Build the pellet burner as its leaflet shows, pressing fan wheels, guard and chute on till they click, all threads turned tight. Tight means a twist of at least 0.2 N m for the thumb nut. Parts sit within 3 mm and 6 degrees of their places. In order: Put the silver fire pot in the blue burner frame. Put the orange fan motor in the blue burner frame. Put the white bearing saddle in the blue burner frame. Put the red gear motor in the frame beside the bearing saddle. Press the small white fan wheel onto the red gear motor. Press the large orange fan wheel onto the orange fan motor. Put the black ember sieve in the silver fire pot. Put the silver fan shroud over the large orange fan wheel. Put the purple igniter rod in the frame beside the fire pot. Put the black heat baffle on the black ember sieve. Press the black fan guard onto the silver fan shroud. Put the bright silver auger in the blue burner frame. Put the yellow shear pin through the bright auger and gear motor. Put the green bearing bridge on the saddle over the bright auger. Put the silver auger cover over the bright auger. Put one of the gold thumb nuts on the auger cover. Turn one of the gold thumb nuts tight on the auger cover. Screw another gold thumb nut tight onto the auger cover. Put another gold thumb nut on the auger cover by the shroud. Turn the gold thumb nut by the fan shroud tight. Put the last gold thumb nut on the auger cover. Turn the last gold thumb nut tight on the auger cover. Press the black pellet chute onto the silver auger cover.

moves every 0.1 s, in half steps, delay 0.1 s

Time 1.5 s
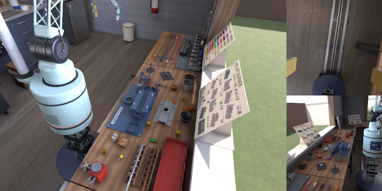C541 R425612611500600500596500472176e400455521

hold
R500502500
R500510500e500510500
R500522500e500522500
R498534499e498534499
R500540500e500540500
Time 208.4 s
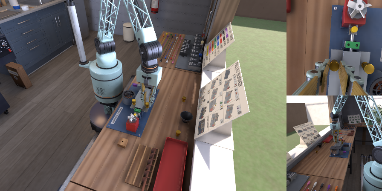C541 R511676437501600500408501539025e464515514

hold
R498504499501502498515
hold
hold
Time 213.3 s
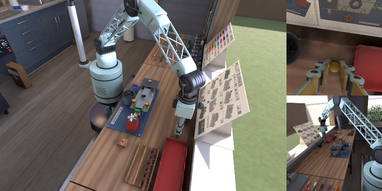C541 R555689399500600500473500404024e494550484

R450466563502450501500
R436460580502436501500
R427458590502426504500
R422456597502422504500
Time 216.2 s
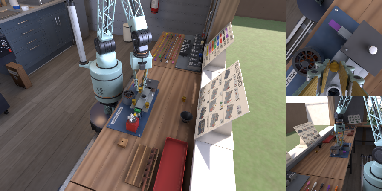C541 R499675472500600500597500522024e454503537

hold
R500504500500534500500
R500504500500568500500
R500504500501584498500
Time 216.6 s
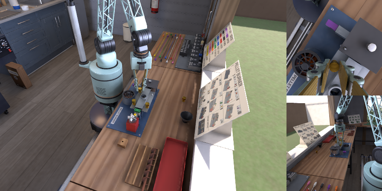C541 R499675472500600500600500507024e454503537

R498504499501584498500
R498504499500584500500
R498504499500584500500
R500504500500584500500
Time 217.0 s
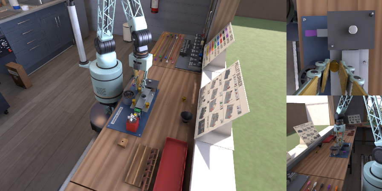C541 R499675472500600500586500449024e454503537

R500502500500584500500
R500502500500584500500
R497502501501584498500
R499502502500584500500
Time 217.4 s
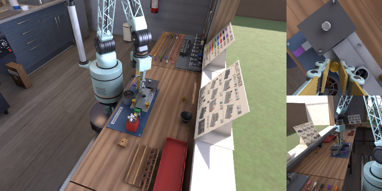C541 R499675472500600500541500409024e454503537

R499502502500584500500
R499502502500582500500
R499502502500574500500
R499502502500544500500
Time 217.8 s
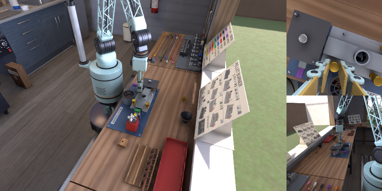C541 R498675472500600500483500401024e453503537

hold
hold
R499502502502500501510
R499502502502500501505
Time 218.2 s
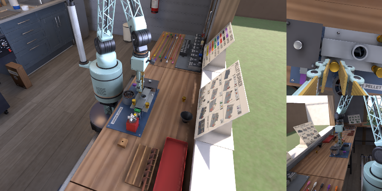C541 R499675472500600499471500404024e453503538

hold
R500502500500500500500
hold
R510500492
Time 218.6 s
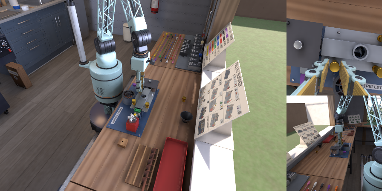C541 R498676472500600500471500404030e454503537

R525500485
R526500491
R516500508
R485500519
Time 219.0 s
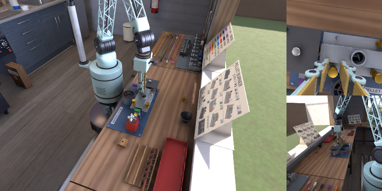C541 R502676470500600500471500404030e456504536

R454500522
R448500513
R471500497
R510500482
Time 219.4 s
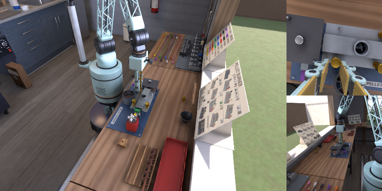C541 R495675473501600499471500404030e452502539

R546500478
R551500489
R529500503
R488500518
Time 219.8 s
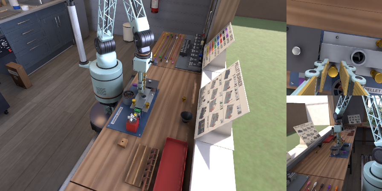C541 R502676471499600500471500404030e455504536

R454500522
R448500513
R471500497
R511500483
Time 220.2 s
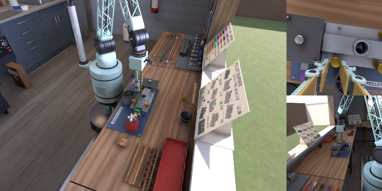C541 R495675473501600499471500404030e452502539

R546500478
R552500487
R529500503
R488500518
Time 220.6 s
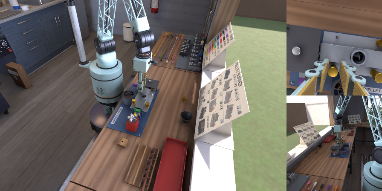C541 R502675470499600501471500404030e455504536

R454500522
R448500513
R471500497
R511500483
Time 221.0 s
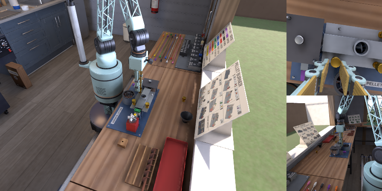C541 R495676473501600499471500404030e452502539

R546500478
R552500487
R529500503
R489500519
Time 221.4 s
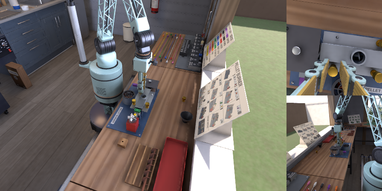C541 R502675470499600501471501404030e456504536

R454500522
R447500515
R469500499
R511500483
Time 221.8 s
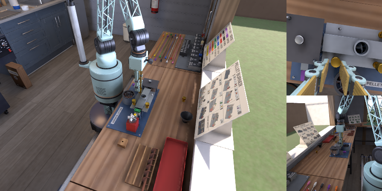C541 R495675473501600499471500404030e452502539

R547500476
R552500487
R528500505
R488500518
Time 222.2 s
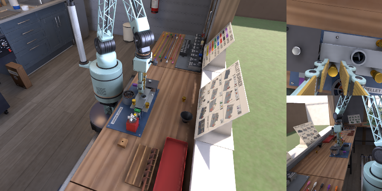C541 R502675471499600500471500404030e456504536

R454500522
R448500513
R471500497
R511500483
